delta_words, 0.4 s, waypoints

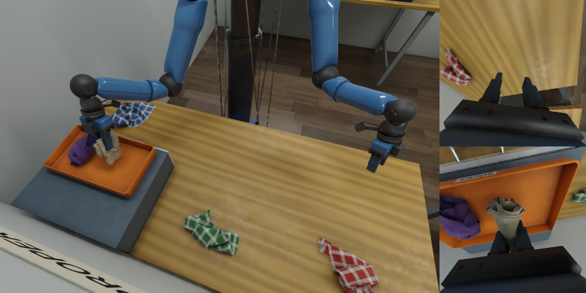R -444 650 429, -6 93 -36, 95 -6 -30, 19. L 535 713 363, 11 95 -29, 82 8 57, 44. Base. Camera 885, -3 84 54, 100 4 0

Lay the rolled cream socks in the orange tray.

R right 15 down 34 near 16 tipaway 2 ccw 2 tipright 11 close 5 L right 0 tipaway 0 B500500500
